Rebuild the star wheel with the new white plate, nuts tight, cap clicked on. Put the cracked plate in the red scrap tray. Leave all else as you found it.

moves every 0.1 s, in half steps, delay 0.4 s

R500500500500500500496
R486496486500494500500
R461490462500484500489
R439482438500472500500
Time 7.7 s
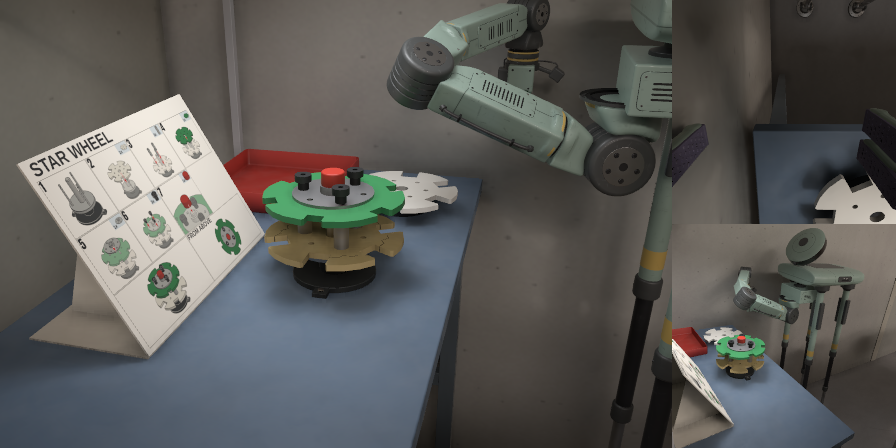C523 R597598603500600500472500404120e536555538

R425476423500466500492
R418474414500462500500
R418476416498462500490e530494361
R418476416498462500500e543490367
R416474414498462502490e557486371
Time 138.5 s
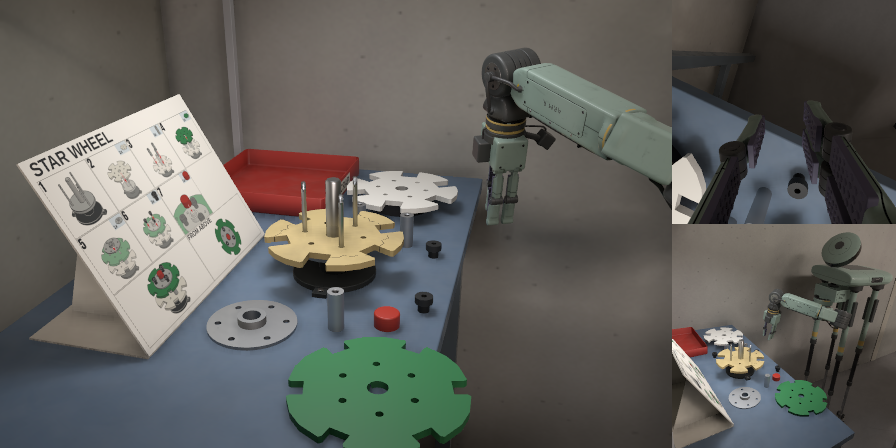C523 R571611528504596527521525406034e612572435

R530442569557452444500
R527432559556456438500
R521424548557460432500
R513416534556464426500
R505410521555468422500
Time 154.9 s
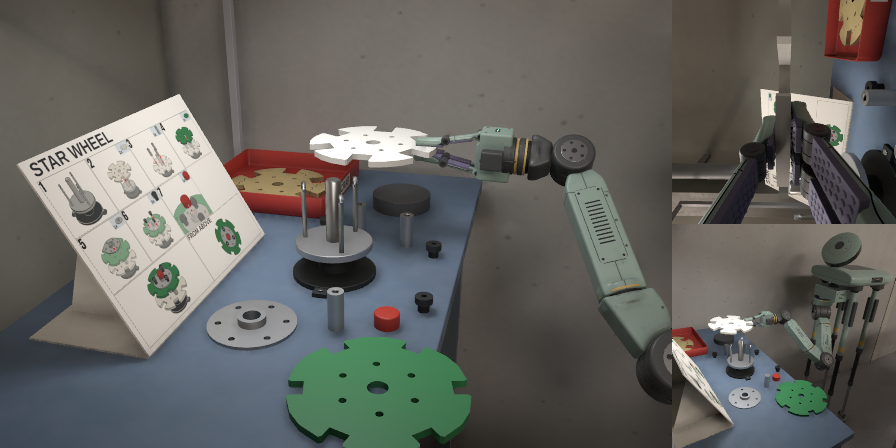C523 R538586533404498529498600500010e620644450

R458496406e541486460
R462510417
R474526443
R488534472
R495522491
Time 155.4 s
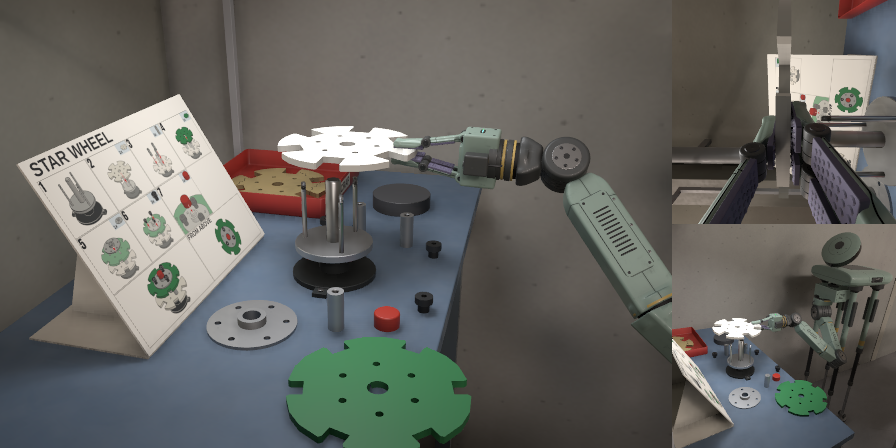C523 R526580507404498529498600501010e629636434

R498508498
hold
hold
hold
R502502498
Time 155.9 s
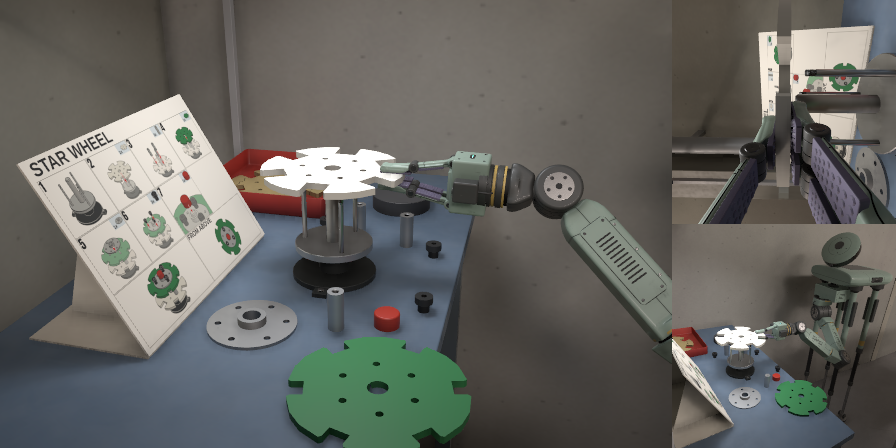C523 R521586497404498529498600501010e637638431

R502506498
R502508498
R500508500
R500510500
R500510500
R500510500
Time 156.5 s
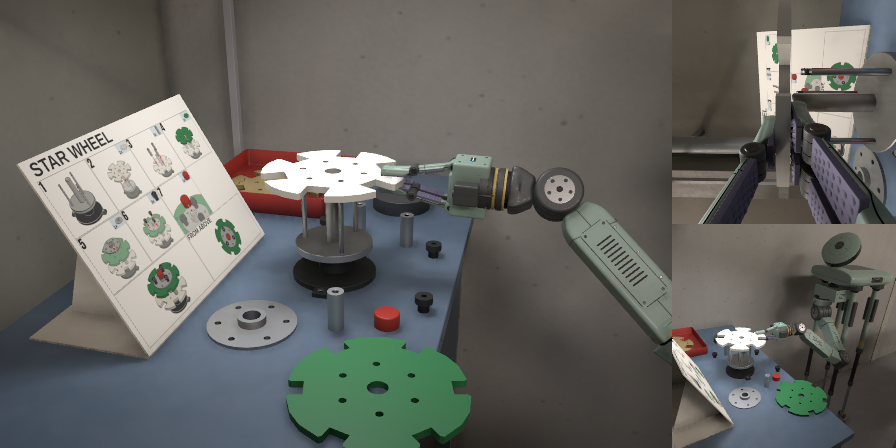C523 R521588496404498529498600500010e638640431

R500508500e507502497
Re505498497
hold
hold
hold
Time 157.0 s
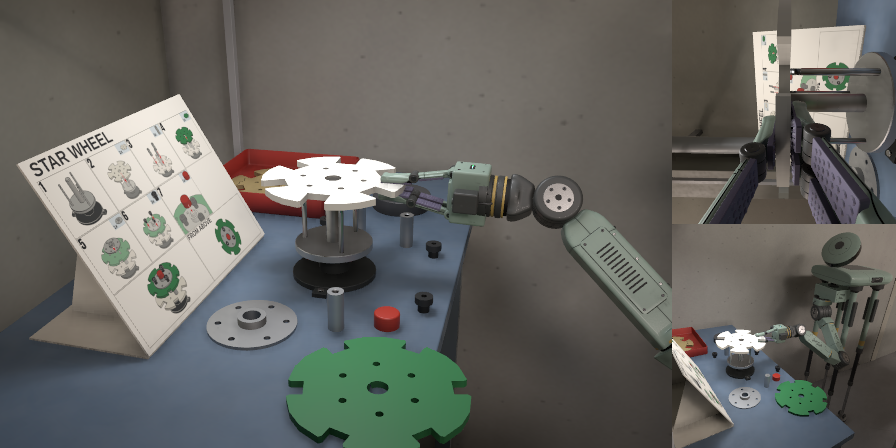C523 R521591497404498529498600501010e639641432

R502522500
R502546500
R500562500
R502566500e536538518
R500566500e534534517
R500560500e531532521
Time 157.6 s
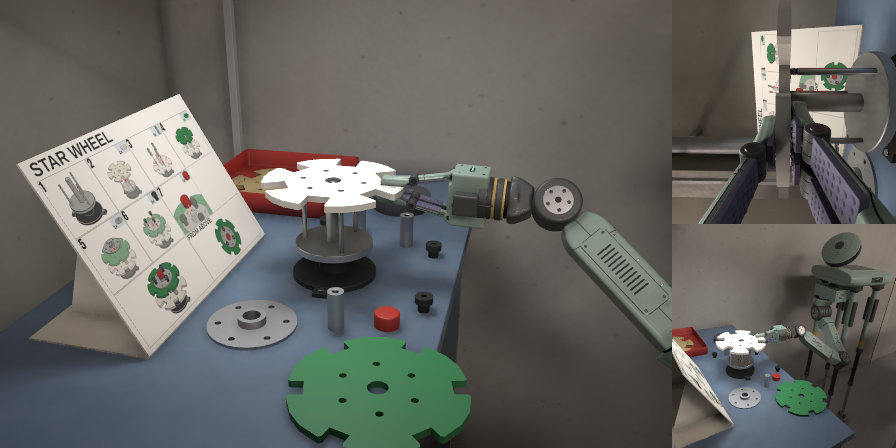C523 R521594496404498528498600500010e642645434

R500546500e524526518
R500526500e513516510
R500512500e507508505
R500506500500502500514e503504505
Re503504505
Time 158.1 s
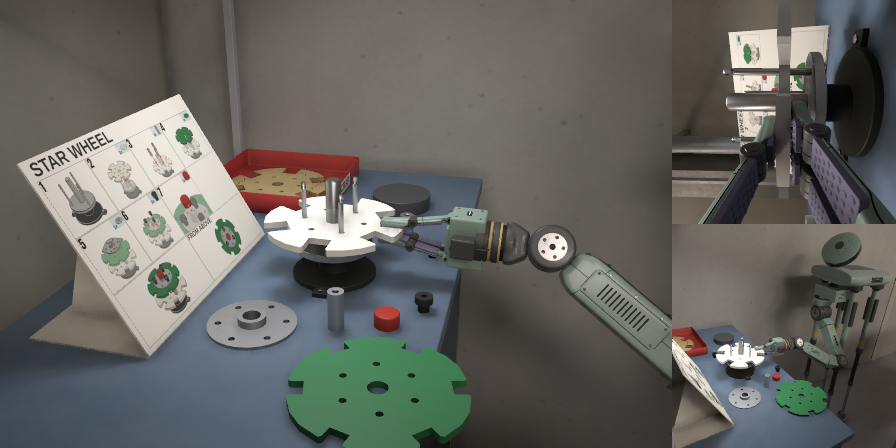C523 R521611496404497529498600501010e650654439

hold
hold
hold
hold
hold
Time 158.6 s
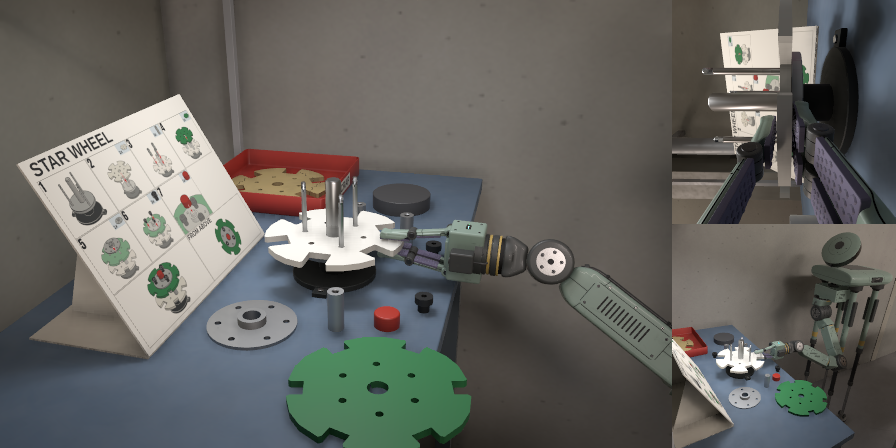C523 R521614496404498529498600500020e651655440

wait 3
R531502493e529506494
R561500483500500498500e557504485
R570496483496498485500e548478463
R560496493491500470503
R550496504488500458500
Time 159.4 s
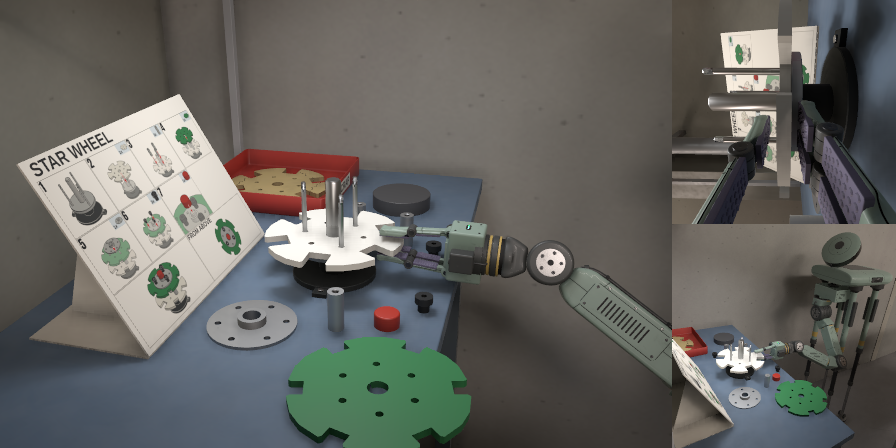C523 R523615496404498529498600500024e654656439

R545492513485500451500e448398431
R543486521484502449500e427380436
R543484525484502449500e416372452
R540484529486500449500e411372472
R538484528486500449503e413374488
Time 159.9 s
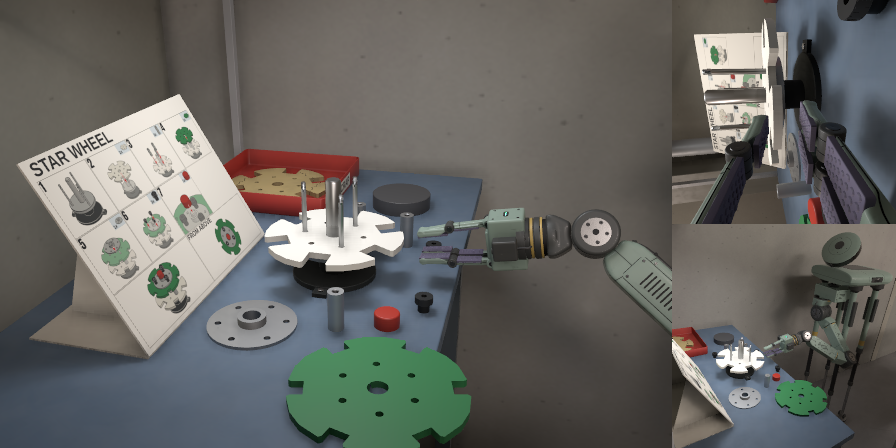C523 R539614495408527528526596493027e655641426

R538482528484500449500
R538480530484500449503
R538482530486500449500
R538482530486500449500e429400537
R538484530483500451500e443390538
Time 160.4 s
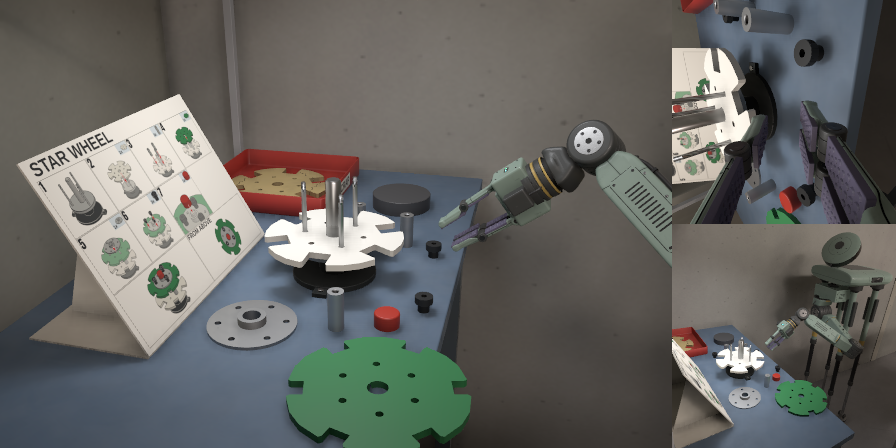C523 R549610501427565522562576482030e638615419

R539486533484500449500e455380542
R541494533486500449500e467384545
R540500529485500451503e474398547
R527510518490500462500e482430540
R513520510494500473500e483470528
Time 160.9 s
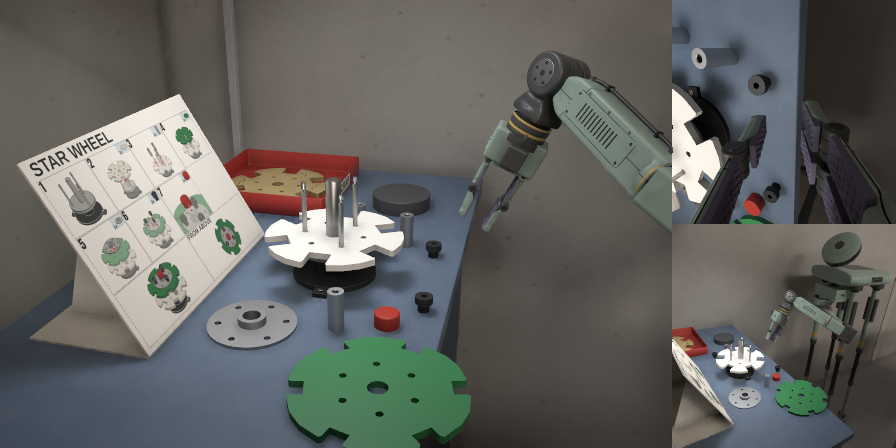C523 R559606509465593510589537473031e618587426

R504516503496500485500
hold
hold
hold
B501500500
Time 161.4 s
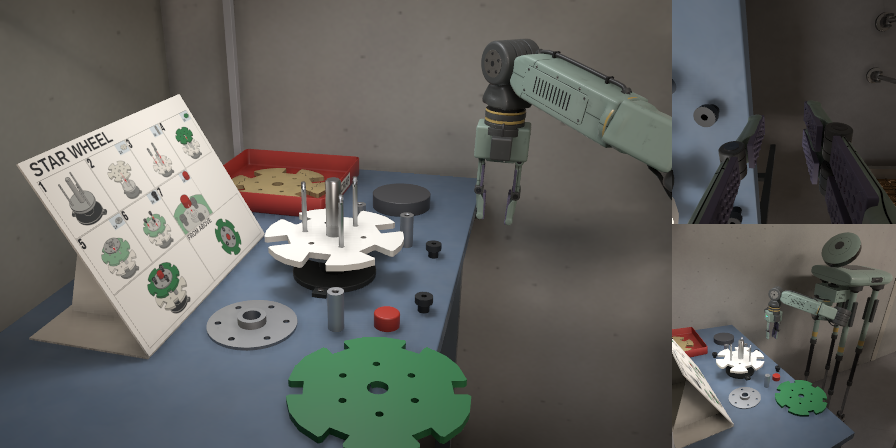C523 R566608514500600500596500472034e612565437

B507499500
B518496500
B530493500
R497504504 B541491499
B551490499
B558488499
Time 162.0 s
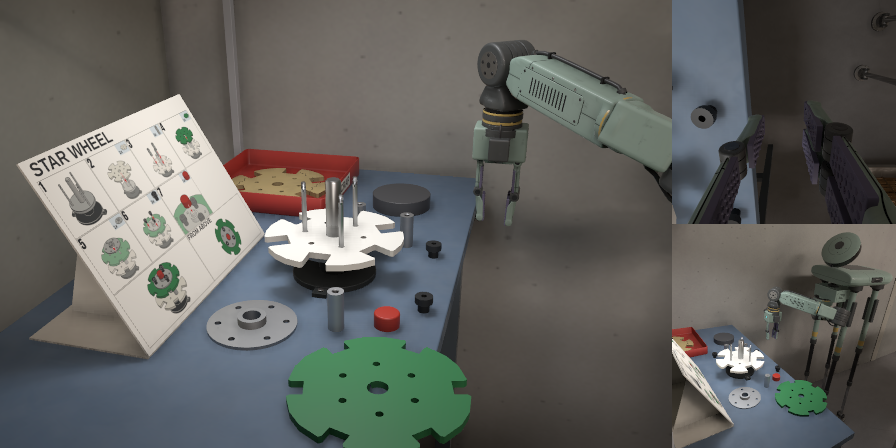C523 R566608514500600500596500471034e610565438

B562487499
B562487499
B561488499
B555489500
B547490500
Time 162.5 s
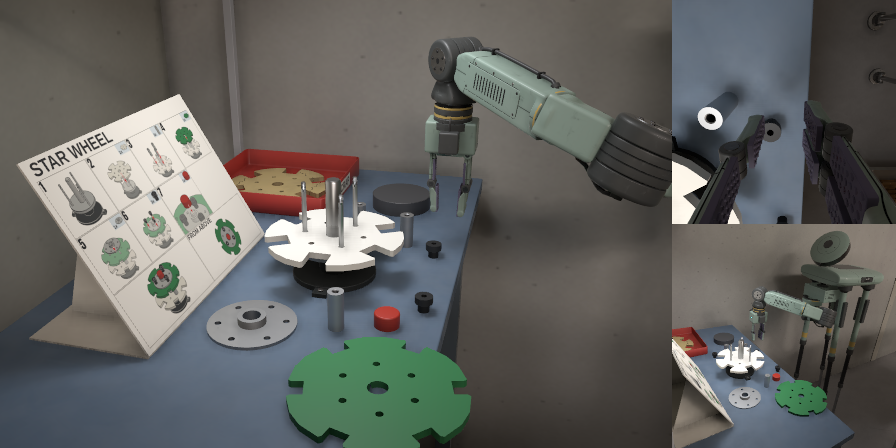C523 R542608528500600500596500471034e583565453

B538492499
B528494499
B514497500
hold
hold
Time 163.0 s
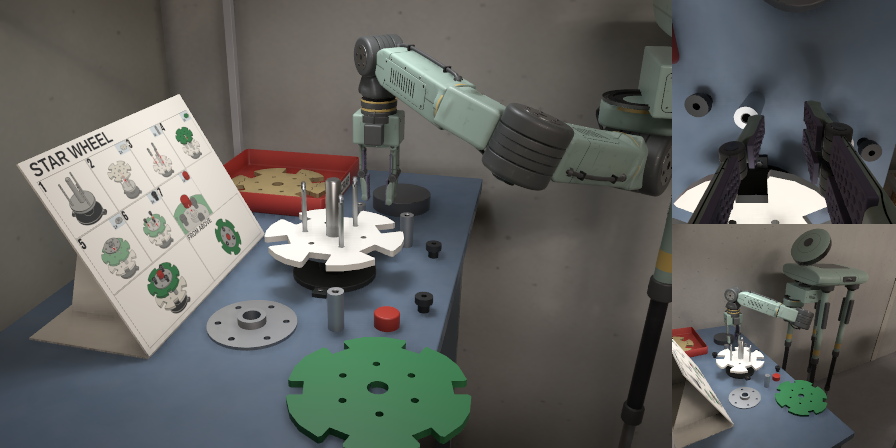C523 R515608543500600500596500471034e557565467

hold
hold
hold
hold
R499514492
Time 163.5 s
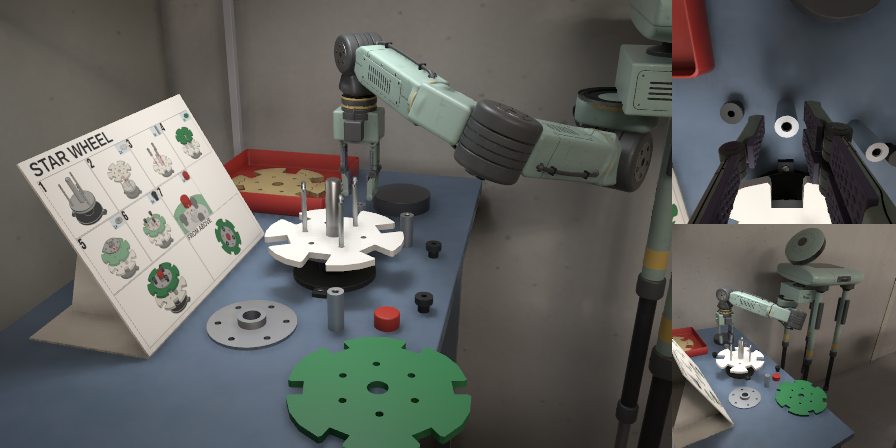C523 R510608546500600500596500471034e554565469

R499532484
R500552486
R501562494
R500550500
R500532500
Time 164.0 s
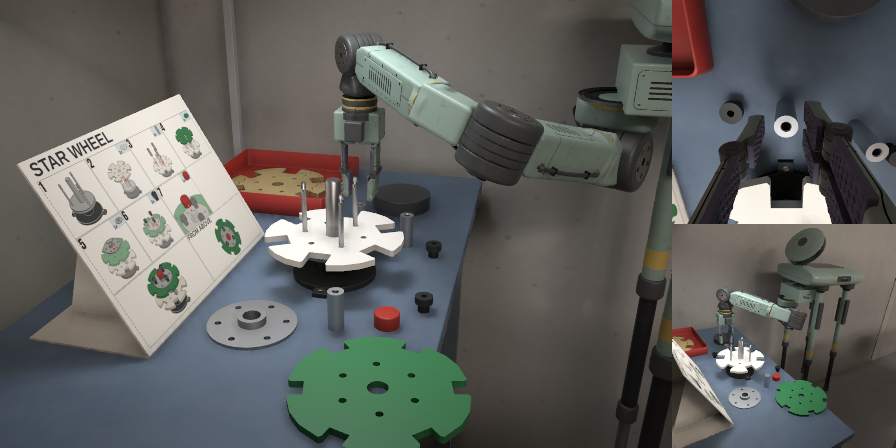C523 R510610545500600500596500471034e555567468

R500514500
hold
hold
R500500500500500500481
hold
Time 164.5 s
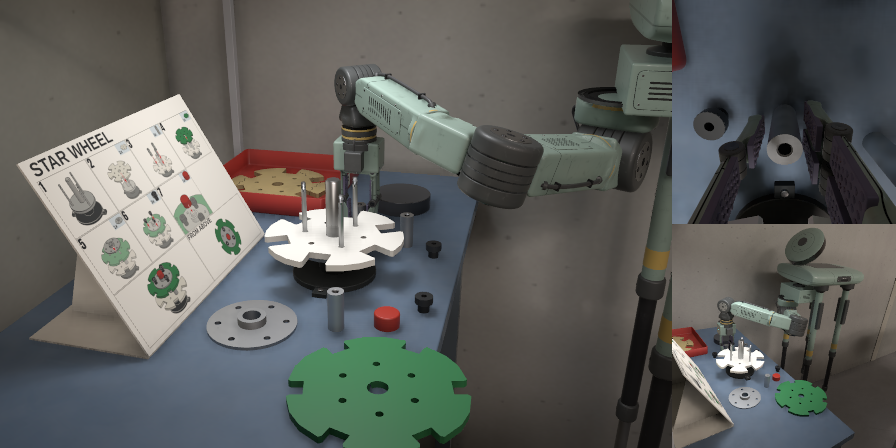C523 R510622544500600500596500471034e555573466

hold
hold
hold
hold
hold
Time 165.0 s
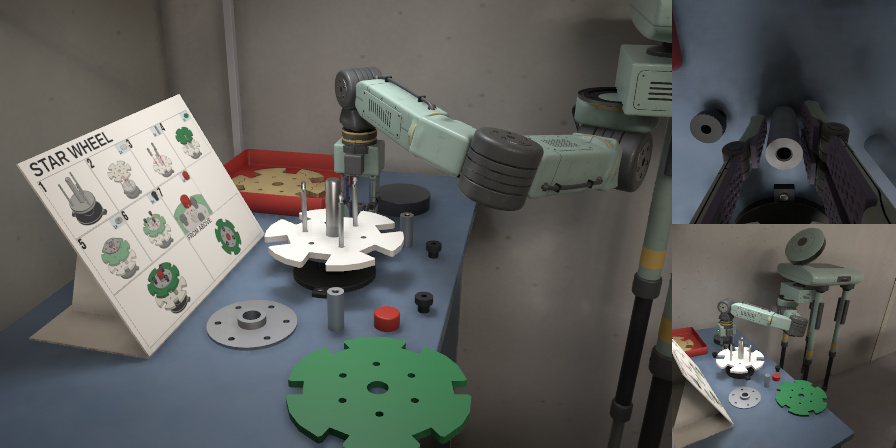C523 R510623544500600500596500471023e555573466

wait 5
R502498500
hold
hold
hold
R498472498500512500500e504482501
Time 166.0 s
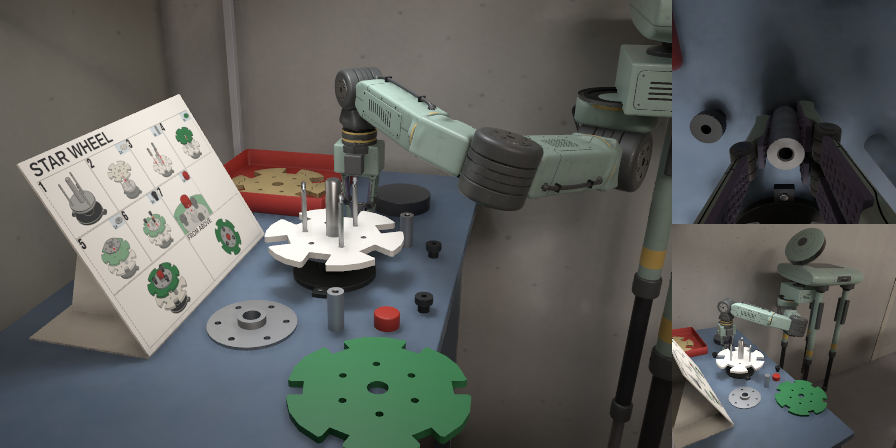C523 R510623544500600500596500471022e555573466

R497440495500526500500
R492414487500544500500e511450506
R485404477500556500500e517440505
R478402462500562500500e514458504
R468408448498564500500e510472504
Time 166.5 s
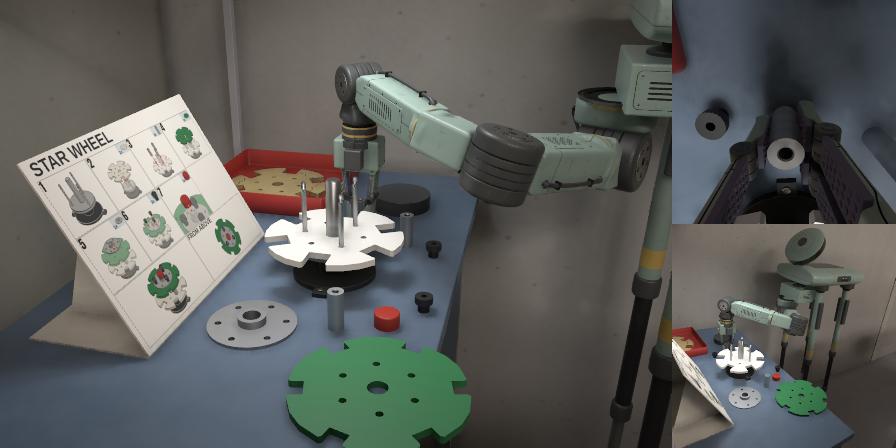C523 R510616543500600500593500462022e555570466

R459424437498564498500e516466501
R453432426500564500500e514470500
R450442419500564500500e508484501
R448452419498564502500e509476506
R448462421498560502500e505478507
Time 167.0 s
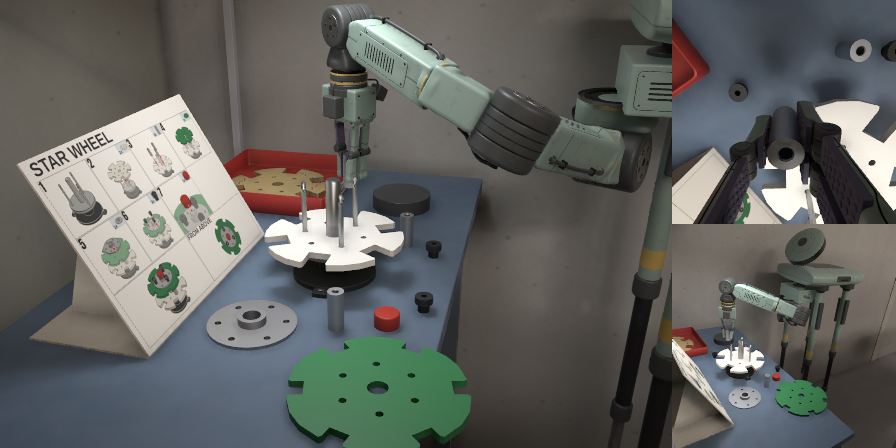C523 R503591532501600500557500418022e559558467

R453476426498554502500e497494506
R467500450498538502500
R482516473498524502500
R493514491498512500500
R498506498500504500500
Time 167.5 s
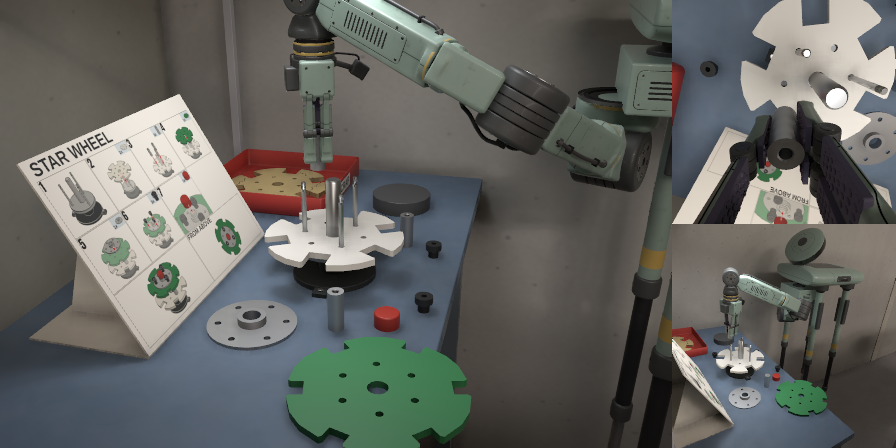C523 R489579510500600501504500400022e560554468

hold
hold
R496508499
R492520497
R494542497e504512490
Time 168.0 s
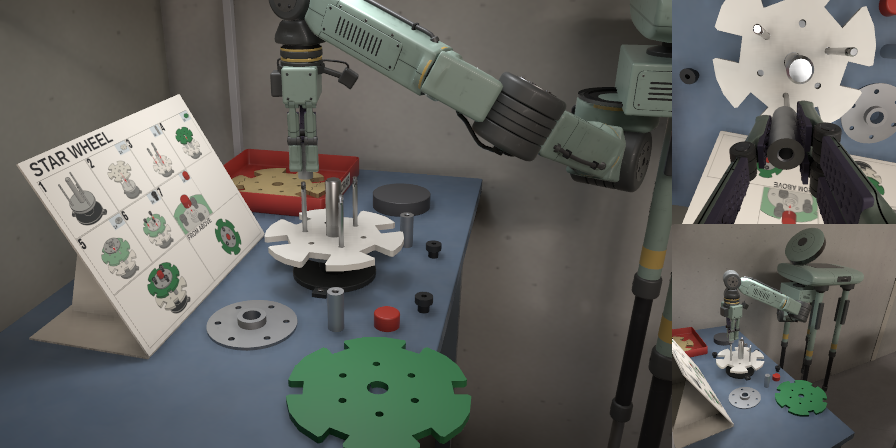C523 R487581507500600500492500400022e560556467

R498562500e515504484
R500576500e515514480
R500578500e507526481
R500564500
R500540500
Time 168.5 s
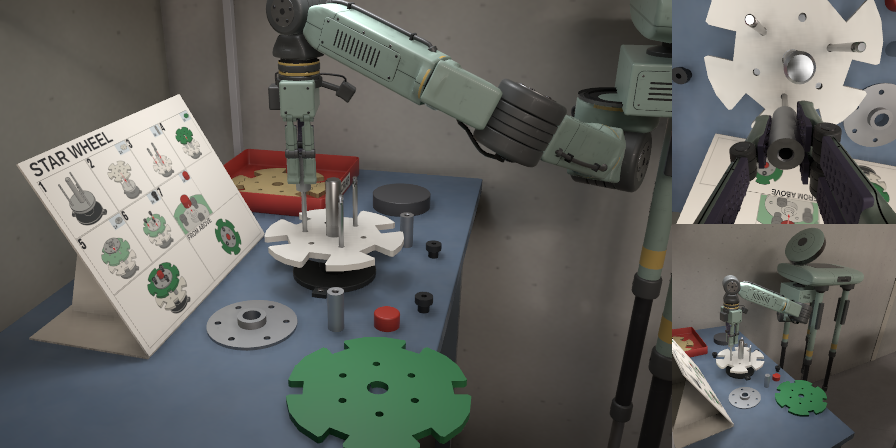C523 R486588506500600500492500400022e560558467

R500520502
R500508502500500500512
hold
R500502500
hold
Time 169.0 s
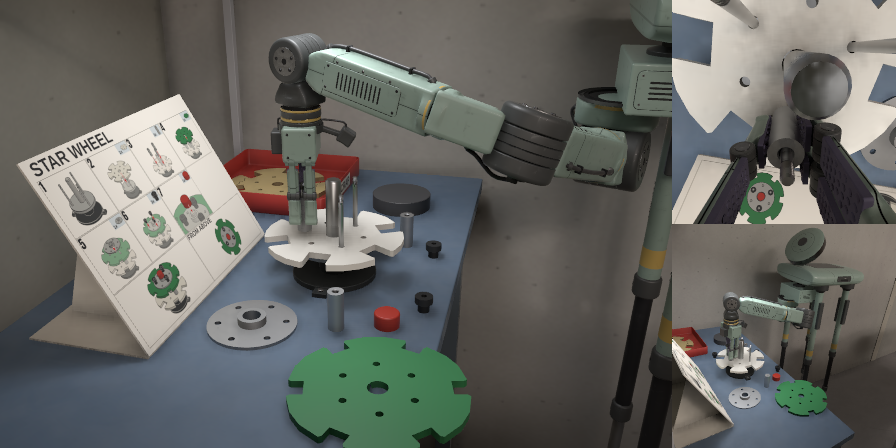C523 R486604506500600500493500400022e562564462

hold
hold
R500466500
R500434500
R502414502e499456520
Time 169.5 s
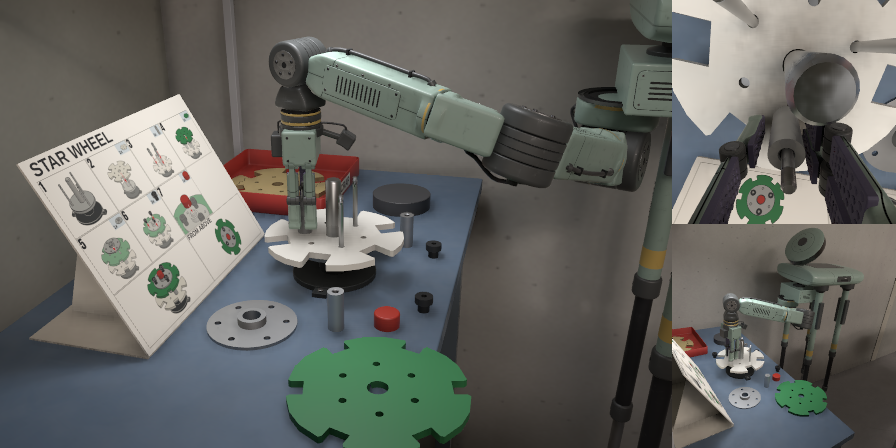C523 R486605506500600500493500400034e562564462

R500418498e501454522
R501432492
R505452481
R514486450
R521514418
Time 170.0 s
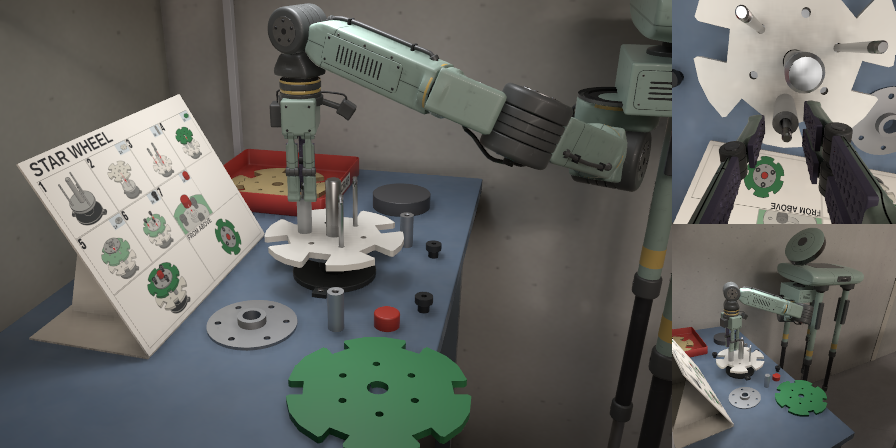C523 R486591507500600500492500400034e562559465

R526534401e548522451
R527546393e554524450
R529554393e558532450
R526554399e557520460
R525562403e554510468
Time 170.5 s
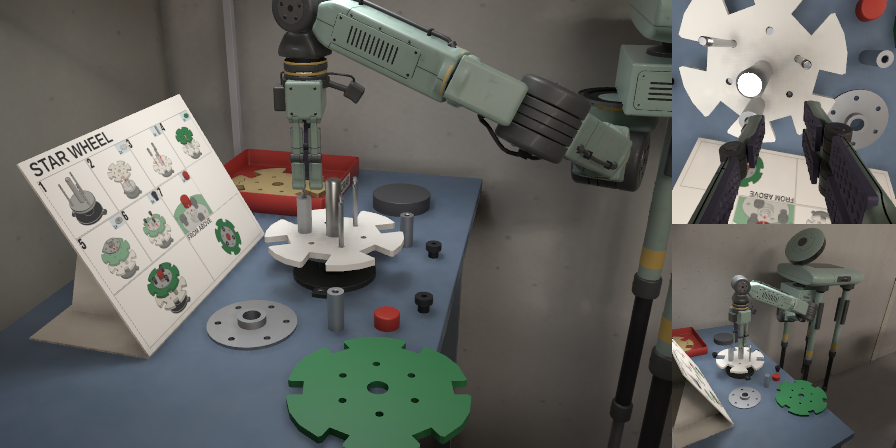C523 R490586490500600500492500400034e569557460

R524564415e549518471
R515556444
R506544473
R503522492
R502508500
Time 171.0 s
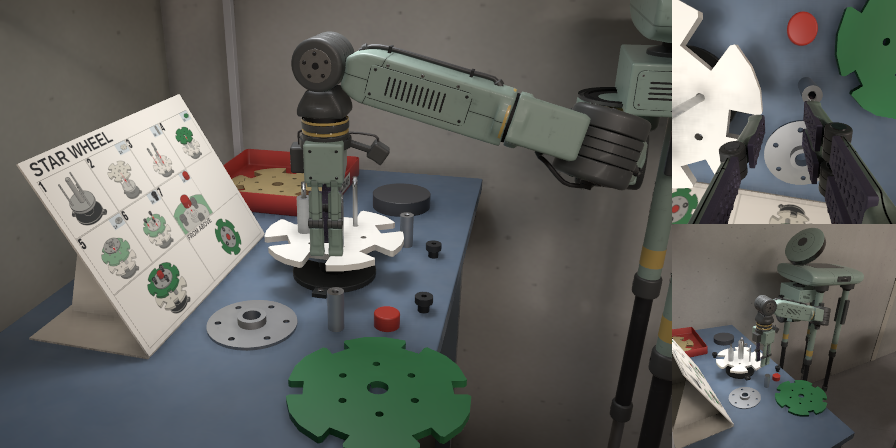C523 R497602464500600500492500400034e584563449

R500500500
hold
R500504500
R500520498
R501540496
